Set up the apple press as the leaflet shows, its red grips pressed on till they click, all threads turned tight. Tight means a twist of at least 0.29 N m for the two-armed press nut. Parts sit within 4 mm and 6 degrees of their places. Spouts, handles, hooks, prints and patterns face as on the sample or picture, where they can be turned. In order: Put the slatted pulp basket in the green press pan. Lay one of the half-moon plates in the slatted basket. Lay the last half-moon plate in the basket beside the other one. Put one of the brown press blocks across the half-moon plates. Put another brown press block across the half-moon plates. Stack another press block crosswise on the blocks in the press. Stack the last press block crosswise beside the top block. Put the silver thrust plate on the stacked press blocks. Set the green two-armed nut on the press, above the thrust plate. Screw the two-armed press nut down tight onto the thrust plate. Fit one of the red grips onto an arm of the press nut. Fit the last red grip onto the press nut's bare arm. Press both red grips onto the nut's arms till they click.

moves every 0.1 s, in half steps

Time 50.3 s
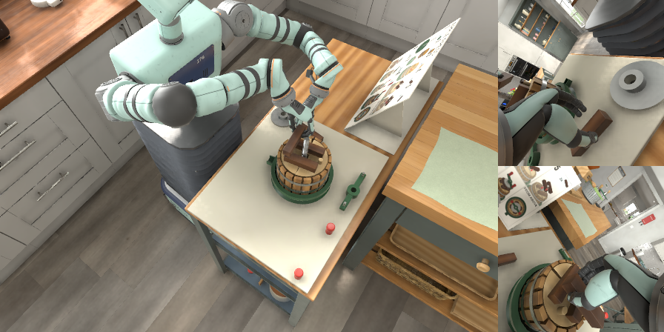C559 R526702402495599489588500453020t513524604i519557605m505556606e454633372 L538740438509599492571500571038t513486605i520435605m506435605e540717525

hold
hold
L498498500
R496498498 L498498498
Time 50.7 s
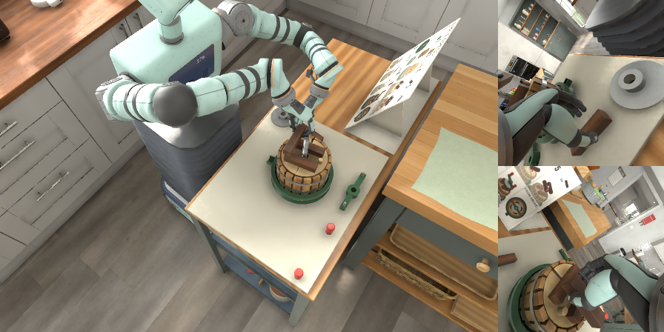C559 R527702402495599489588500453020t513524604i519557605m505556606e454633372 L538740438509599492571500571038t513486605i520435605m506435605e540717525

R496498496 L496498496
hold
hold
Rt499510497m500493497
hold
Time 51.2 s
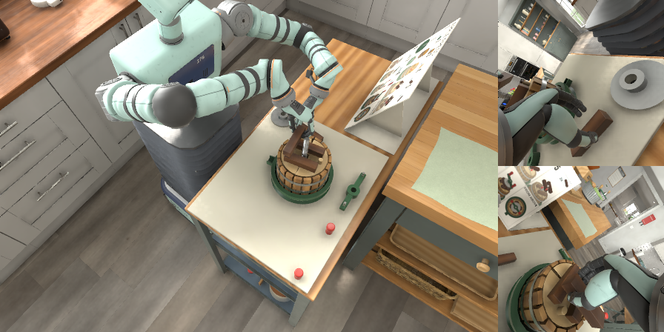C559 R527702402495599489588500453020t513524604i519557605m506556606e454633371 L538740438509599492571500571038t513486605i520435605m506435605e540717524

R500502500496498502500 L498504500
R506510497490494505500 L498516498
R506518497490494505500 L498524498t500494500i500505500m500505500
R502524498 L498526500
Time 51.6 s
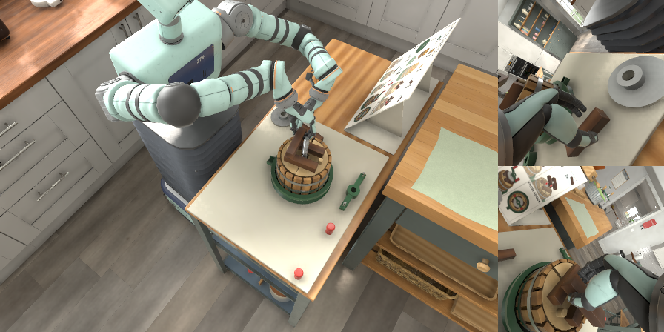C559 R528704401493599485590500455020t512524604i519556605m506556605e456634373 L538743438509599492571500571038t513486605i520435605m506435605e538719524

R498522500 L498520500t500494500i500505500m500505500
R496516500 L496512500t500495500i500505500m500505500
R496508500 L496504500t500495500i500505500m500505500
Lt500495500i500505500m500505500
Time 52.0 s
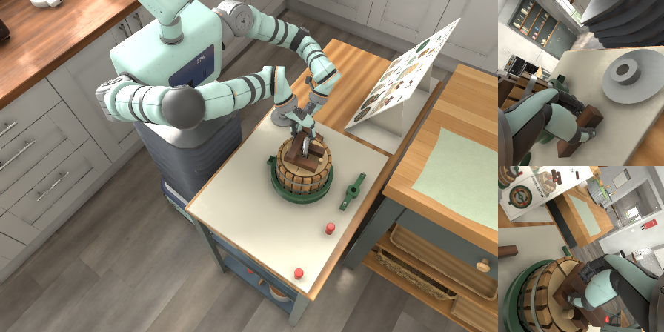C559 R528709401492598484590500456020t512524604i519556605m506556605e458637373 L538748438509599492571500571023t513478605i520443605m506443605e537721524

Lt500500499i500505500m500506500
Lt500497499i500501500m500502499
Lt501492498i500502499m499503498
Lt501486497i499503499m499503498
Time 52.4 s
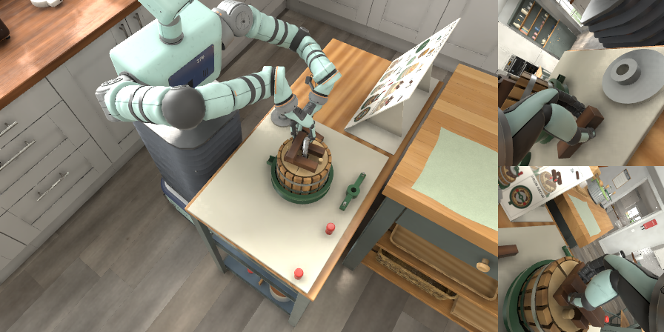C559 R528709401492598484590500456020t512524604i519556605m506556605e458637373 L538748438509599492571500571021t513478605i520445605m506445605e537721524

hold
Rt501511497 Li499505499m500505498
Lm500506498
Li500506498
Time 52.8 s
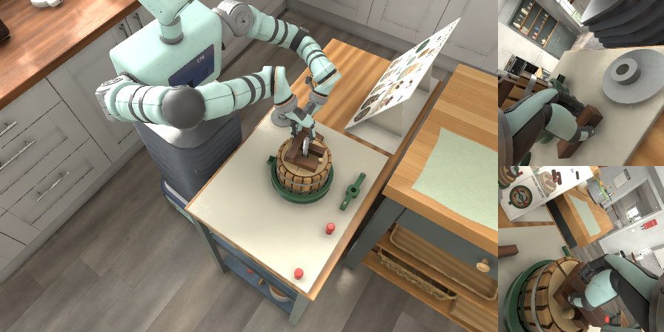C559 R528709401492598484590500456020t512524604i519556605m506556605e458637373 L538748438509599492571500571020t513476604i520444606m505444605e537721524

hold
hold
hold
Rt501505499i500498500m500497499 L498484500
